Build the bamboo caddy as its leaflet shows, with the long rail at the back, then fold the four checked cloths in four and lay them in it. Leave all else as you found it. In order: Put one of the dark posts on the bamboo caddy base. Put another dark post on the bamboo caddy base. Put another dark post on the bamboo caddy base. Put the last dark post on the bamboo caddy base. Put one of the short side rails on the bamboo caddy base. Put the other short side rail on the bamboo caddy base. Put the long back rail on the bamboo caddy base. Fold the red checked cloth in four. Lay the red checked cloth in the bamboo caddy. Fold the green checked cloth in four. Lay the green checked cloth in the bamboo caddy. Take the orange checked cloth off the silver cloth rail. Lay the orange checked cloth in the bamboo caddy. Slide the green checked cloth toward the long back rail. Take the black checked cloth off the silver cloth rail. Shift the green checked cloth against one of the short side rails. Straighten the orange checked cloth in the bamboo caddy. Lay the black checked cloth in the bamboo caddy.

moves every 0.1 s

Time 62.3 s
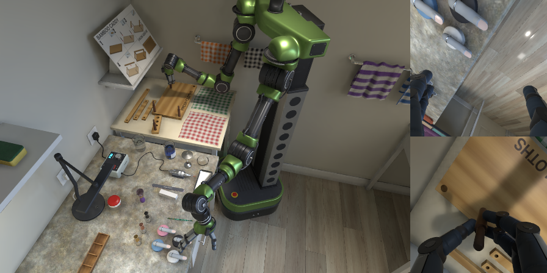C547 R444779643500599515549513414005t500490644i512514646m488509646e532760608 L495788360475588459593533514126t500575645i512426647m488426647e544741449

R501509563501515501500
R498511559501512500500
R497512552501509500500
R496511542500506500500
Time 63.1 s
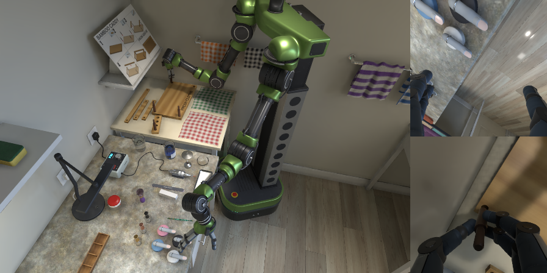C547 R442785667501599515535513407005t500490644i512514646m488509646e526757616 L495788360475588459593533514126t500575645i512426647m488426647e544741449

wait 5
R502500500
hold
hold
hold
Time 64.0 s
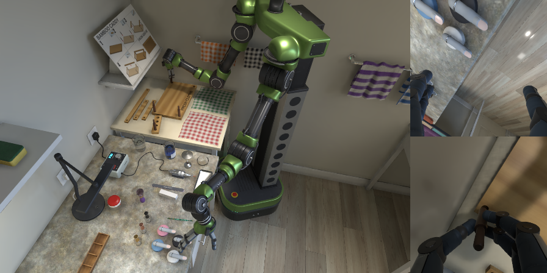C547 R442785667501599515535514407005t500490644i512514646m488509646e526757616 L495788360475588459593533514126t500575645i512426647m488426647e544741449

hold
R501500500
R502500499t500507497i500488495
R503500499
R503500499
R503502499
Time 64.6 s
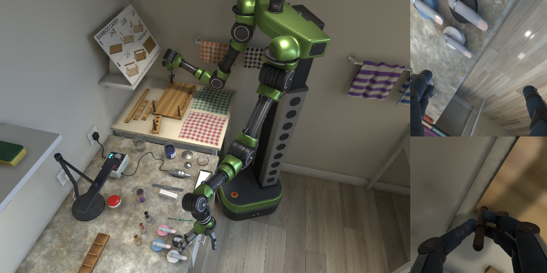C547 R443785667501599515535514407005t500490644i512514646m488509646e527758616 L495788360475588459593533514126t500575645i512426647m488426647e544741449

R502503500
R501505500
R501506501
R501506501
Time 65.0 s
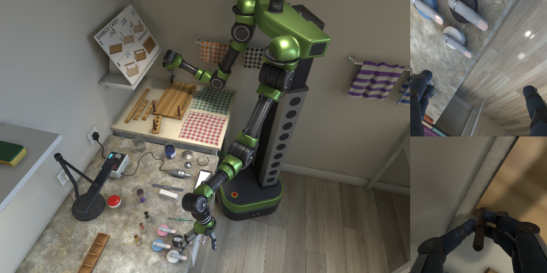C547 R443787667501599515535514407005t500490644i512514646m488509646e527758615 L495788360475588459593533514126t500575645i512426647m488426647e544741449

R501506501
R501505500
R501505500
R500505500
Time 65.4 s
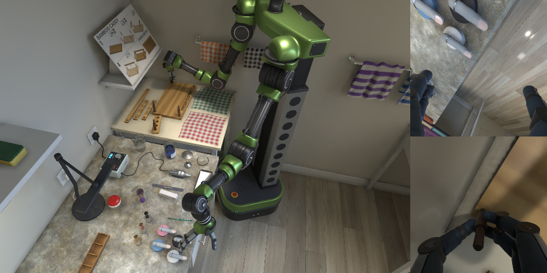C547 R443788667501599515535514407005t500490644i512514646m488509646e528758615 L495788360475588459593533514126t500575645i512426647m488426647e544741449

R500504501
R501504501
R501503501
R501503500
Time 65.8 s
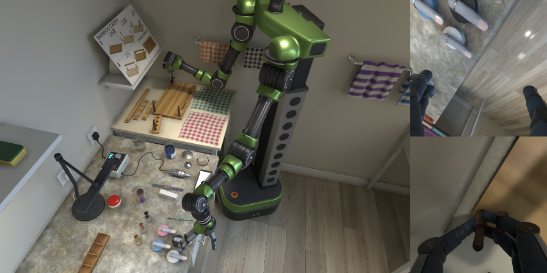C547 R443789667501599515535514407005t500490644i512513646m488509646e528758615 L495788360475588459593533514126t500575645i512426647m488426647e544741449

R501502500
R501503500
hold
Rm500497499
R501500501
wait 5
Rt500504499i500494498m500499500
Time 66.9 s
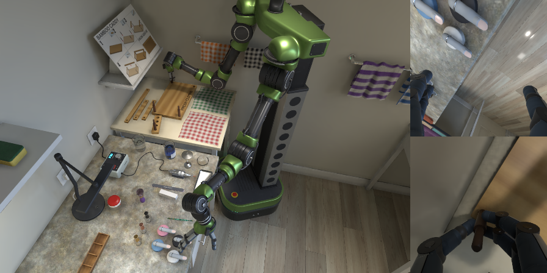C547 R443790667501599515535514407005t500489645i512513646m488508645e528758615 L495788360475588459593533514126t500575645i512426647m488426647e544741449

Rt500499500i500499500m500499500
Rt500499500i500501500m500502500
Rt500499500i500502500
hold
hold
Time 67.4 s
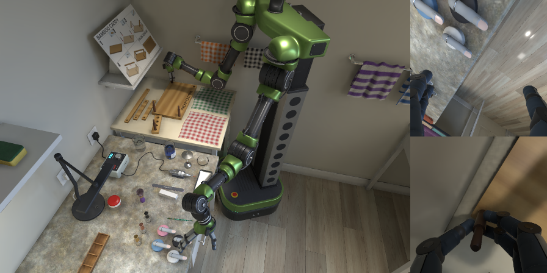C547 R443790667501599515535514407009t500487645i512515646m488510645e528758615 L495788360475588459593533514126t500575645i512426647m488426647e544741449

Rt500497499i500503499m500504500
R501499500t500496499m500504500
Rt500497500i500503500
Rt500498501i500500501m500504501
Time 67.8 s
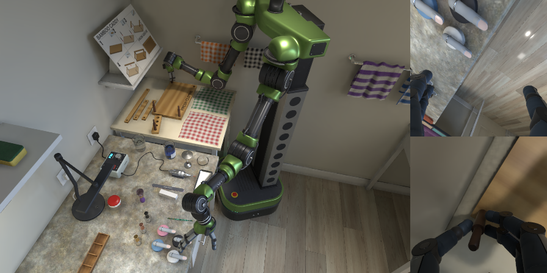C547 R443790667501599515535514407016t500483645i512518645m488514646e528758615 L495788360475588459593533514126t500575645i512426647m488426647e544741449

Rt500496501i500502501m500506501
R501499501
Rt500497500
Rt500498500
Rm500501500
hold
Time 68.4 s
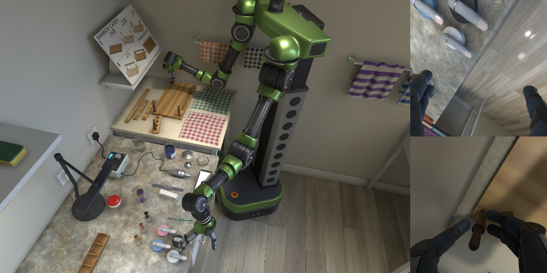C547 R443790667501599515535514407024t500479645i512519646m488520647e528758615 L495788360475588459593533514126t500575645i512426647m488426647e544741449

hold
R500488500i500501500
R500476500t500499500m500501500
R500459500
R501449497500499500500t500498500i500502500m500502500
